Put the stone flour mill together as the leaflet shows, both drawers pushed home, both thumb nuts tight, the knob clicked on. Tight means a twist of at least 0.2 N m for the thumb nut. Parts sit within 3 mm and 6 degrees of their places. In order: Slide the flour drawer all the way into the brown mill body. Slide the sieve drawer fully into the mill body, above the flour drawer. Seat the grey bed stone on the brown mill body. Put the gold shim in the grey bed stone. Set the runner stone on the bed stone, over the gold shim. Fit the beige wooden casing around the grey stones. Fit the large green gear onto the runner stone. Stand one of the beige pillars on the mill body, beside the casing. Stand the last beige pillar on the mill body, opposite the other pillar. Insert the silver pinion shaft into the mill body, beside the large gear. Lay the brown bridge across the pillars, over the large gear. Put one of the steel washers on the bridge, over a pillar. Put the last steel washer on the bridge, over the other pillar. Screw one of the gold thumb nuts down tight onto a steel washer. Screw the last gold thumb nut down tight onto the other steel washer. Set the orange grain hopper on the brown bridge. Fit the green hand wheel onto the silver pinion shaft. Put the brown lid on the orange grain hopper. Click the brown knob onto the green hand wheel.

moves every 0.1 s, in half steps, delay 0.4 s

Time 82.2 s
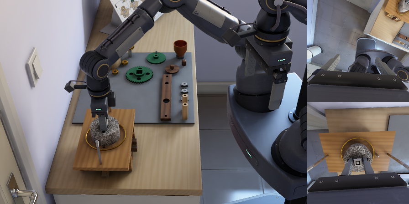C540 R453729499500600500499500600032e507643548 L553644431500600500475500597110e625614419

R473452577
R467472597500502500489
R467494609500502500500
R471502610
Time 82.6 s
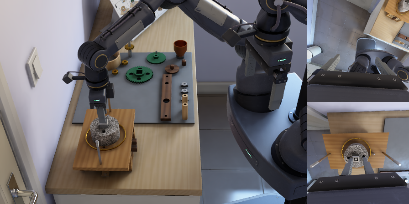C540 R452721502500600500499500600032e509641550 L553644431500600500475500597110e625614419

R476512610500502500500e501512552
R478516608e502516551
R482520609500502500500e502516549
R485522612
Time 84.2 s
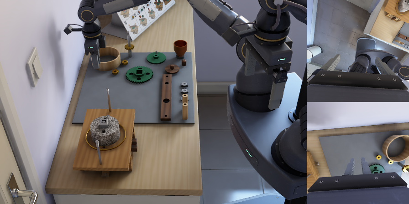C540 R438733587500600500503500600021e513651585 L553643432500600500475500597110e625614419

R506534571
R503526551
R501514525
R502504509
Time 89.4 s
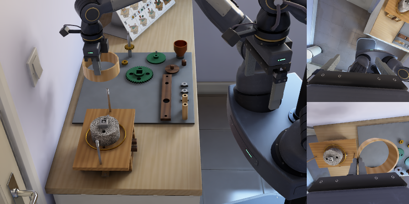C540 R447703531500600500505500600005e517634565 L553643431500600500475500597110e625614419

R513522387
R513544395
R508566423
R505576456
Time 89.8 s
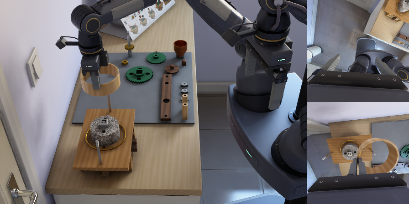C540 R450699510500600500505500600005e514635552 L553643431500600500475500597110e625614419

R503570482
R503554497
R501542502
R501544502
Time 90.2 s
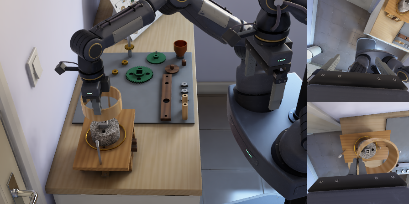C540 R452707486500600500505500600005e509641539 L553644431500600500475500597110e625614419

R501540502
R501534502
R504520501
hold
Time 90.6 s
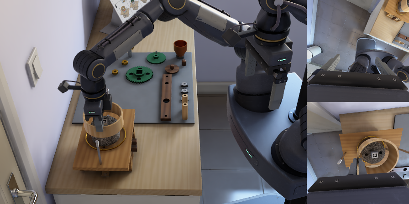C540 R452720483500600500505500600005e507644537 L553643431500600500475500597110e625614419

hold
hold
hold
hold
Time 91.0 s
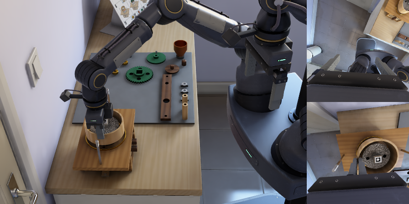C540 R452727483500600500505500600005e505647537 L553644431500600500475500597110e625614419

R501498502
R501500504
hold
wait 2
R502500501
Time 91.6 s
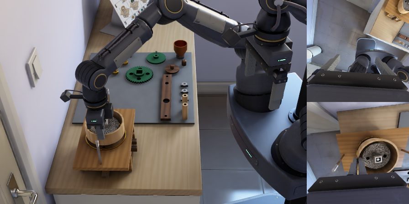C540 R452727483500600500505500600005e505647537 L553644431500600500475500597110e625614419

R502504501
R501508502
R501510502
R501510502
R501508502e493510502
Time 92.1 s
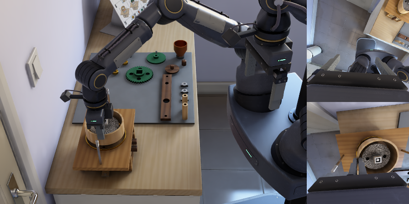C540 R452727483500600500505500600005e505647537 L553644431500600500475500597110e625614419

R501508502
R502508501
R502508501
R502510501
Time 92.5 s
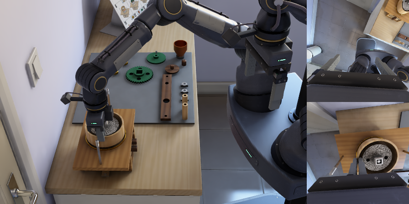C540 R452730484500600500505500600005e505648537 L553644431500600500475500597110e625614419

R501508502
hold
hold
R501500502500502500510
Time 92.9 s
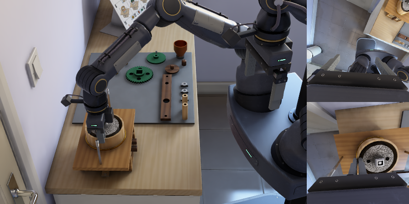C540 R452732483500600500505500600005e504649537 L553644431500600500475500597110e625614419

R501500502500502500504
hold
R502500501
R501490502
R501470504
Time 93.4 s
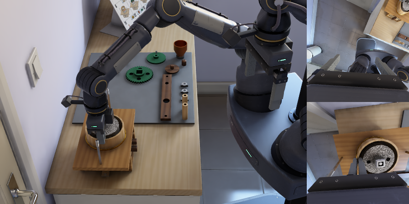C540 R452732484500600500506500600005e504649537 L553644431500600500475500597110e625614419

R509448519
R521430542
R535436573
R544458597
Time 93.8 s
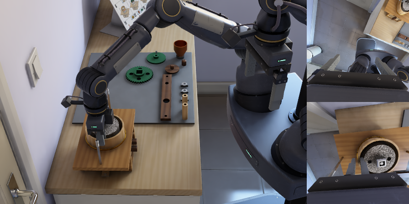C540 R452732483500600500506500600014e504649537 L553644431500600500475500597110e625614419

R547488608500498500540
R543504609500498500540e542464583
R541510613500500500540e543472580
R536516611501500498540
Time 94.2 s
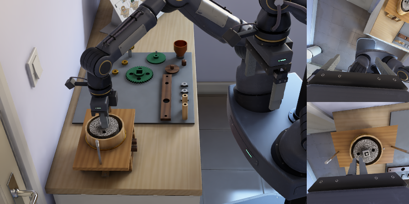C540 R457720493500600500506500600008e509641544 L553643431500600500475500597110e625614419

R534520610501500498539
R531524614
R527526612
R524530614
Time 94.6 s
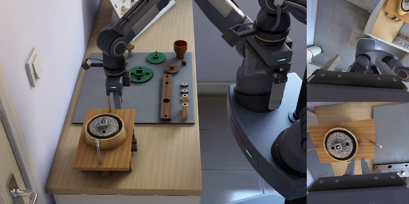C540 R465721515499600499506501600026e518632561 L553644431500600500475500597110e625614419

R521530611
R519532610
R517534611
R513534610e517510543
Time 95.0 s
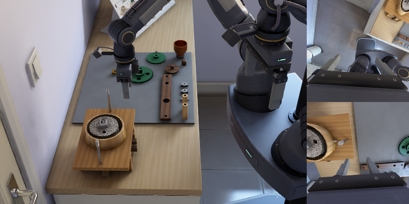C540 R470726535500600500505500600053e527628573 L553643431500600500475500597110e625614419

R511536610e512516543
R509538609
R509540609
R507540609
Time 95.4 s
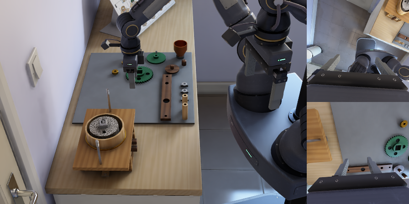C540 R474734561500600499505500600058e532628581 L553643431500600500475500597110e625614419

R506542606
R504546606
R505542589
R507532567
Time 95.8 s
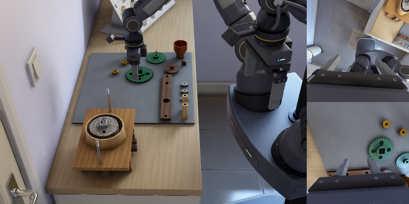C540 R475741581500600499505501600058e534632590 L553644432500600500475500597110e625614419

R504518541501498502500
R503508518
hold
hold
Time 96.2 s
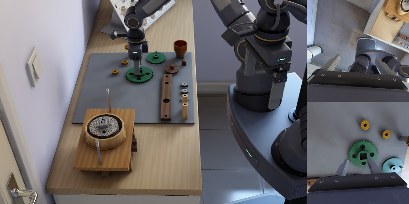C540 R476751604501600499505501600058e534639597 L553643432500600500475500597110e625614419

hold
hold
hold
hold
